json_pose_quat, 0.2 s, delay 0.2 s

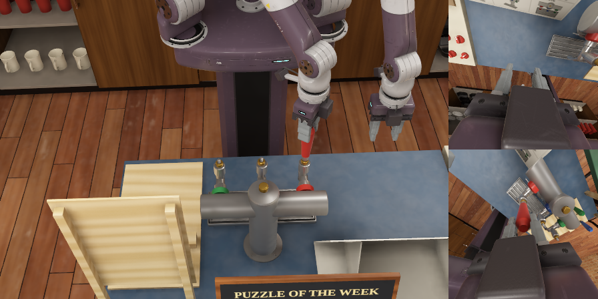R 384 121 373, -1 -1 -100, 85 -53 0, 30. L 352 316 317, -1 0 -100, -1 -100 0, 44. Base. Camera 1235 -33 1326, -64 -4 -76, 0 100 -5
{"right": {"position": [0.384, 0.121, 0.373], "rotation": [0.002, 0.876, 0.483, -0.006], "gripper": 0.030}, "left": {"position": [0.352, 0.316, 0.317], "rotation": [0.001, -1.000, 0.006, 0.003], "gripper": 0.044}, "base": [0.000, 0.000, 0.000]}

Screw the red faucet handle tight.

{"right": {"position": [0.385, 0.121, 0.372], "rotation": [0.006, 1.000, 0.027, -0.001], "gripper": 0.000}}
